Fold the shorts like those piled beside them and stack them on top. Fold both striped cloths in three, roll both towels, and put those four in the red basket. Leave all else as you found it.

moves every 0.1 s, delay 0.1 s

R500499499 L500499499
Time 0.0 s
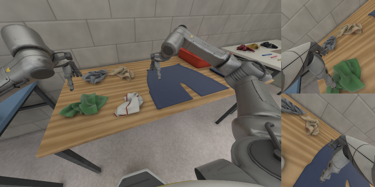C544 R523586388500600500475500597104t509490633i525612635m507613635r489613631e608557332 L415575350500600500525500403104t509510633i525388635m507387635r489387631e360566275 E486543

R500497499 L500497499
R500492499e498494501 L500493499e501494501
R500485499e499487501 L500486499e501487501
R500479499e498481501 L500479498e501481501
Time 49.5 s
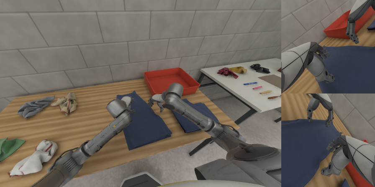C543 R526641357507600495428509569072t511507634i525595636m507595635r489596631e606623296 L480641358509598518488519403072t511493634i525405635m507405636r489404632e415636269 E486543

R490502500501517504500 L489502484494487500500e507504496
R491502500501517503500 L489502483494487500500e500500500
R490502500502516503500 L489502483494487500500e496498502
R489502500502516503500 L488502484493487499500e501500501
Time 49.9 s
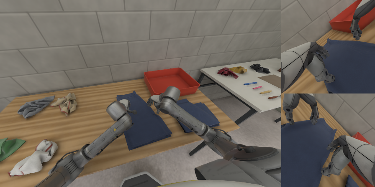C543 R522643358501600495446505584072t511507634i525595636m507595635r489596631e599630293 L475642351507599512507511401072t511493634i525405635m507405636r489404632e417637267 E486543

R489502500501517504500 L489502484493487499500e505502499
R490502500501517504500 L489502484494487499500e504501500
R492505500501514503500 L491505487495489500500e502501498
R495511499501508501500 L494511492e501502496
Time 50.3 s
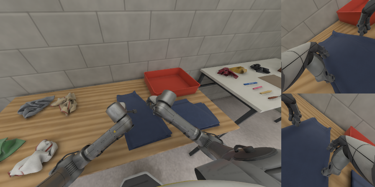C543 R517644358494600497467501595072t511507634i525595636m507595635r489596631e591636290 L471644345507600504526502403072t511493634i525405635m507405636r489404632e418638266 E486543

R498516499 L498516497499498500500e500503493
R499518499 L500519499e498504492
R500516499 L500516499
R500509499 L500508499
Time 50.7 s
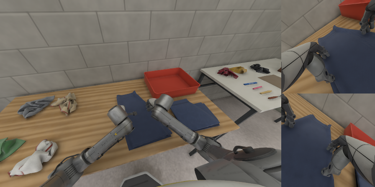C543 R517651358493600498472500596072t511507634i525595636m507595635r489596631e589639286 L470650344507600502529500404072t511493634i525405635m507405636r489404632e417639263 E486543

L500502499500500500500
hold
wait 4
R500499500
hold
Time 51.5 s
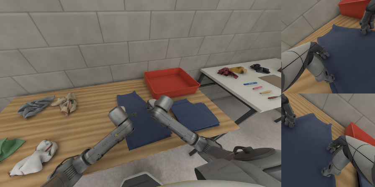C543 R517652358493600498471500596072t511507634i525595636m507595635r489596631e589639285 L470652344507600502529500404072t511493634i525405635m507405636r489404632e417640262 E486543

hold
hold
R499500499 L501501500
R499502498 L502503501
R498503498 L503504501
